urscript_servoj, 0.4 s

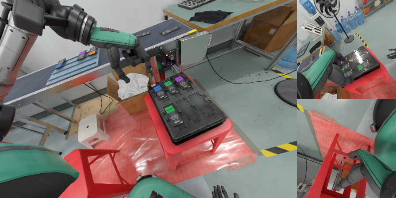R joints -23 16 -10 96 -25 19 -153, 315 -164 330, 92 38 10, 5 14 -99, 96, tips 15 -12 123, 21 106 124, 4 106 125, -13 107 122, -28 104 102. L joints 62 83 -7 129 110 -74 1, 476 210 805, -8 -12 -99, -69 73 -4, 34, tips 15 -13 124, 15 -81 125, 6 -44 74, -10 -40 66, -21 -39 60. Torso joints 8. Base. Head 28 26. Camera 295 40 981, 46 42 -78, 41 -88 -24
servoj([-0.4052, 0.2711, -0.1728, 1.6813, -0.4331, 0.3326, -2.6644]) # right
rq_move(0) # right
set_thumb([0.015, -0.012, 0.123]) # right
set_index([0.021, 0.106, 0.124]) # right
set_middle([0.004, 0.106, 0.125]) # right
set_ring([-0.013, 0.107, 0.122]) # right
set_little([-0.028, 0.104, 0.102]) # right
servoj([1.0900, 1.4434, -0.1226, 2.2592, 1.9181, -1.2966, 0.0141]) # left
rq_move(164) # left
set_thumb([0.015, -0.013, 0.124]) # left
set_index([0.015, -0.081, 0.125]) # left
set_middle([0.006, -0.044, 0.074]) # left
set_ring([-0.010, -0.040, 0.066]) # left
set_little([-0.021, -0.039, 0.060]) # left
set_torso([0.008])
set_base([0.000, 0.000, 0.0000])
set_head([0.4888, 0.4521])

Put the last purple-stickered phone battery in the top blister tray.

servoj([-0.4058, 0.2714, -0.1728, 1.6825, -0.4332, 0.3316, -2.6643]) # right
servoj([0.7653, 1.3241, 0.3160, 2.1737, 1.8334, -1.4988, -0.1483]) # left
rq_move(163) # left
set_ring([-0.010, -0.041, 0.066]) # left
set_base([0.000, 0.000, -0.0002])
